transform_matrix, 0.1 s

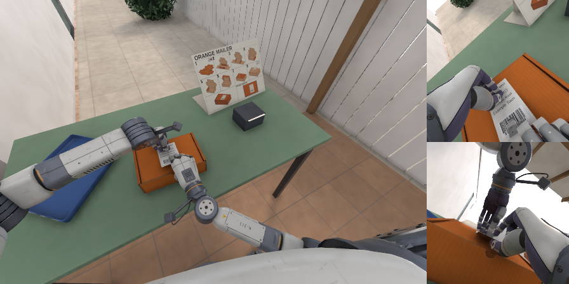R 502 49 880, 81 31 -50, 50 8 86, 2, tips 16 34 124, 16 58 125, 6 44 67, -10 42 59, -21 40 54. L 571 63 871, -5 -14 -99, -100 0 5, 0, tips 12 -46 122, 17 -52 125, 3 -48 124, -12 -49 121, -27 -53 109. Base. Head -13 50. Camera 124 -18 1410, 62 -15 -77, -23 -97 0
right matrix: -0.314 0.497 0.809 0.502 0.945 0.085 0.315 0.049 0.088 0.864 -0.496 0.880; gripper: 0.002; thumb: 0.016 0.034 0.124; index: 0.016 0.058 0.125; middle: 0.006 0.044 0.067; ring: -0.010 0.042 0.059; little: -0.021 0.040 0.054
left matrix: 0.005 -0.999 -0.054 0.571 -0.990 0.003 -0.144 0.063 0.143 0.054 -0.988 0.871; gripper: 0.000; thumb: 0.012 -0.046 0.122; index: 0.017 -0.052 0.125; middle: 0.003 -0.048 0.124; ring: -0.012 -0.049 0.121; little: -0.027 -0.053 0.109
base: 0.000 0.000 0.000
head: -0.232 0.876

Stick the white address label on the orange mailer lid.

right matrix: -0.316 0.498 0.808 0.478 0.945 0.085 0.317 0.045 0.089 0.863 -0.497 0.880; gripper: 0.001; thumb: 0.016 0.035 0.123; ring: -0.010 0.041 0.060
left matrix: 0.010 -0.998 -0.065 0.570 -0.990 0.000 -0.140 0.066 0.140 0.066 -0.988 0.860; thumb: 0.018 -0.072 0.108; index: 0.020 -0.035 0.118; middle: 0.004 -0.043 0.121; ring: -0.013 -0.050 0.121; little: -0.027 -0.054 0.109
